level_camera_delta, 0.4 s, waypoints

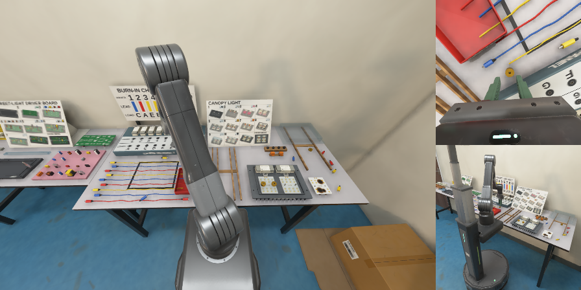R -172 648 581, 0 100 0, -90 0 43, 35. Base. Head 0 45. Camera 709, 0 71 71, 100 0 0

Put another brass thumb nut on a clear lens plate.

R496545500500500501500 B500500500
